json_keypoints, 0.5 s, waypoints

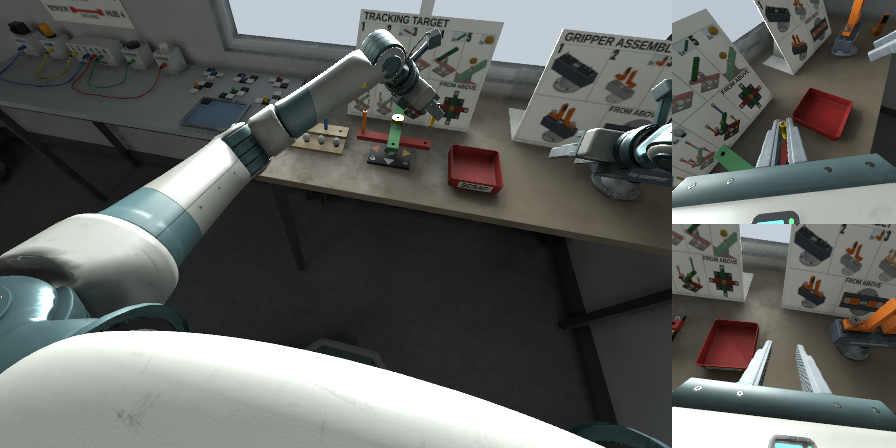R 685 -403 157, 71 -4 -71, -6 -100 0, 44. L 783 -102 158, 46 -60 -66, -80 -60 -1, 10. Base. Camera 124 14 567, 53 13 -84, 23 -97 0
{"right": {"points": [600.7, -398.1, 242.4, 687.4, -371.2, 157.6, 683.4, -435.1, 157.4]}, "left": {"points": [728.1, -30.7, 237.1, 771.1, -111.3, 157.9, 795.1, -93.1, 158.1]}, "base": [0.0, 0.0, 0.000]}

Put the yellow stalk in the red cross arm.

{"right": {"points": [601.0, -397.7, 242.3, 687.6, -370.8, 157.5, 683.6, -434.7, 157.3]}, "left": {"points": [725.1, -34.9, 209.7, 770.1, -114.3, 131.1, 786.4, -102.6, 131.2]}, "base": [0.1, -0.1, 0.000]}
